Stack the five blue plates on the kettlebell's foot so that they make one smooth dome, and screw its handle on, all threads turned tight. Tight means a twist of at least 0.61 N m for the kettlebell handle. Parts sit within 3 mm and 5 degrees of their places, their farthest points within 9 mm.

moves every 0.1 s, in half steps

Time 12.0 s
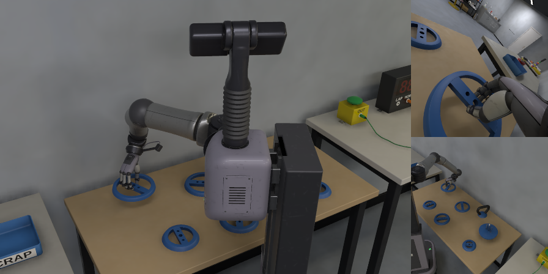C530 R436757599511599494451500413018t514524604i518555605m504554605r489553603e454668569

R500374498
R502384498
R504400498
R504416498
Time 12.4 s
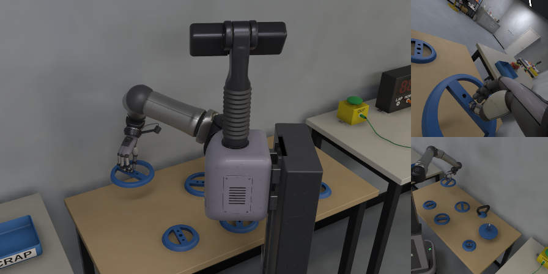C530 R436738599511599494451500413000t514539599i517546602m504549603r490550602e454655565

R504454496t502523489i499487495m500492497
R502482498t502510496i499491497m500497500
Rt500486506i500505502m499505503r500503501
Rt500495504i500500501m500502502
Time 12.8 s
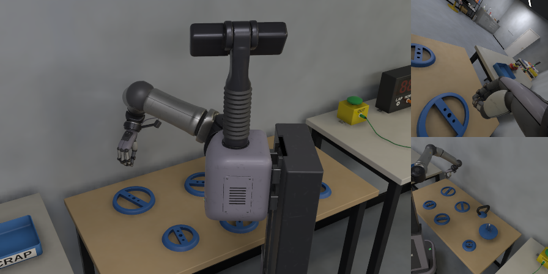C530 R436735599511599494451500413000t513537601i517548604m504549604r490549602e454651564

Rt500488505i501503502m500503502
Rt500489502i501505501m500505501r500504500
R500508498500502500500t500482501i500513500m500513500r500509500
R500522498500504500500t500484500i500514500m500512500r500513500
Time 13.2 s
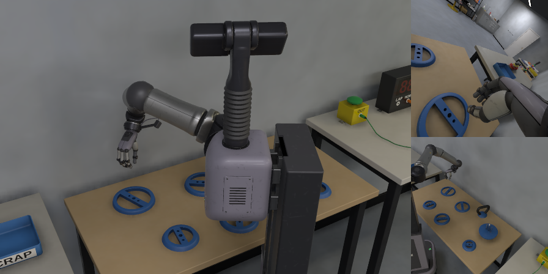C530 R436735599511599494450500413023t513522604i518557605m504558605r490557602e454651564

R500544498500506500500m500510500
R500566496500508500500r500506500
R498586496500512500500
R498600494500514500500
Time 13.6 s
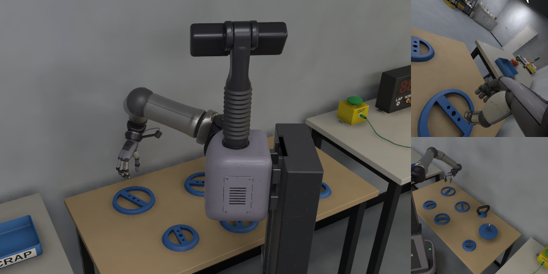C530 R436747599511599493446500416038t513514604i518565605m504565605r490565602e453657566

R498604496502514502500r500501500
R498598496502512502500
R500584496502510502500
R500570496500508500500
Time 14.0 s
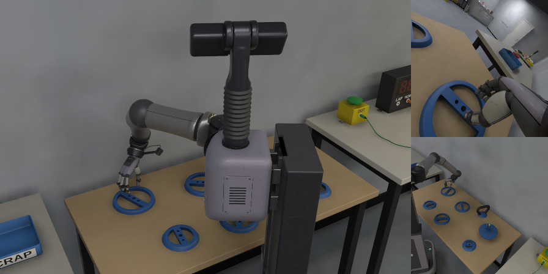C530 R435763599510599493440500420038t513514604i518565605m504565605r490565602e454669569

R502550498
R500534498
R500518498
hold
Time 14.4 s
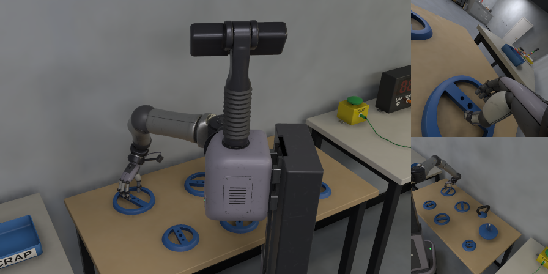C530 R435769598510599492439500421038t513514604i518565605m504565605r490565602e455675571

hold
hold
R502498498
R502502498
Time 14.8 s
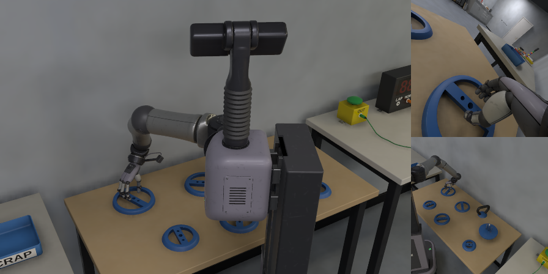C530 R435769598510599493439500421038t513514604i518565605m504565605r490565602e455675571

R502506500
R502510500
R500512500
R500514498
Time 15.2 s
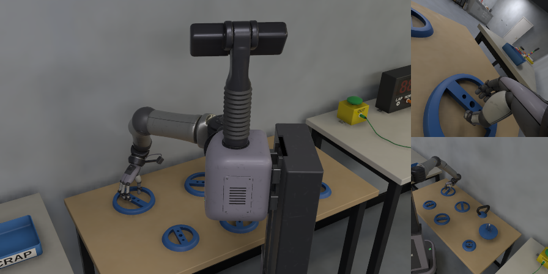C530 R435771599510599493439500421038t513514604i518565605m504565605r490565602e455676571

R500514498
R500514498
R502514498
R502510498
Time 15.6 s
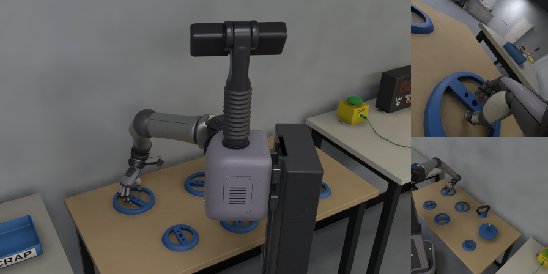C530 R435774599510599492439500421038t513514604i518565605m504565605r490565602e456679572

R502506498
hold
hold
hold
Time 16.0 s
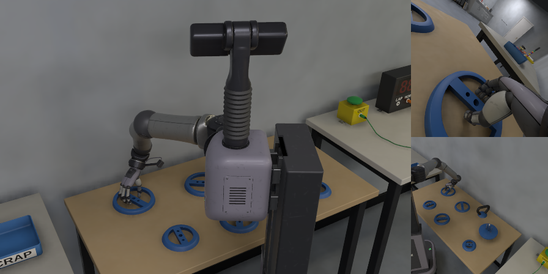C530 R435774599510599493439500421038t513514604i518565605m504565605r490565602e456680572

Rt500504500i500496500m500496500r500496500
Rt500512500i500488500m500488500r500488500
Ri500488500m500488500r500488500
Rt500510500i500494500m500495500
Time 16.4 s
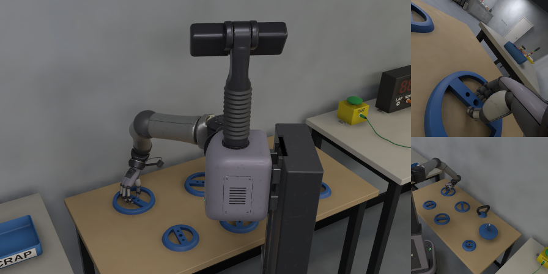C530 R435774599510599492439500421021t513522605i518556606m504556606r490556602e456680572

Rt500499500r500499500
Rt501511496i499492497m500496498r500498499
Rt502523491i499485495m500492497r500496499
Rt503530487i499481493m500490496r500495498
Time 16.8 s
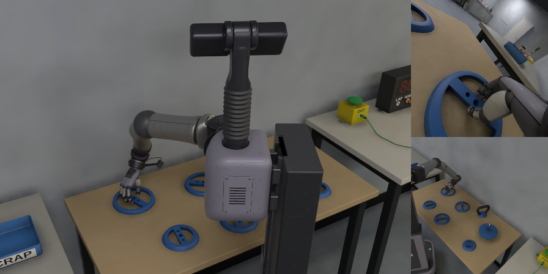C530 R435774599510599493439500421019t513524604i517555605m503555605r489555602e456680572

hold
Rt503529487i500481493m501489496
R500496500
R500490500
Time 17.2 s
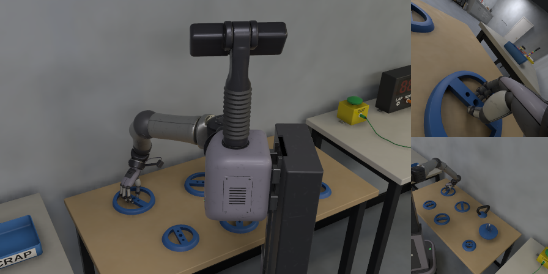C530 R435774599510599492439500421018t513524604i519554606m504555605r489555602e456680572

R502480498
R502460498
R500436496
R500410496t503528488i497482493m499490496r501496499
